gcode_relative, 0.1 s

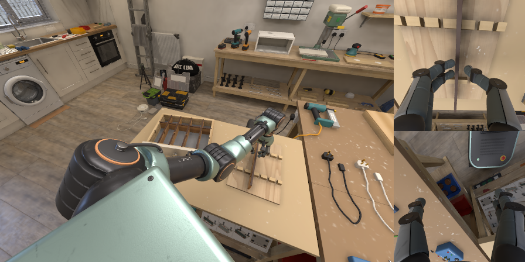R 237 -265 61, 2 -7 -100, -1 100 -7, 126, tips 0 -75 146, 12 74 147, -12 74 147. L 644 207 93, 0 0 -100, -44 90 0, 16, tips 0 17 146, 12 -16 147, -12 -16 147. Base. Head 49 45. Camera 107 60 721, 46 53 -71, 75 -66 0

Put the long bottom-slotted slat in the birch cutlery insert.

T2 G91 G1 X-0.4 Y-0.2 Z-7.9 A0.0 B0.0 C0.0 S10.8
T2 M100 (thumb) 0.0 -4.4 0.0
T2 M100 (index) 0.0 4.3 0.0
T2 M100 (middle) 0.0 4.7 0.0
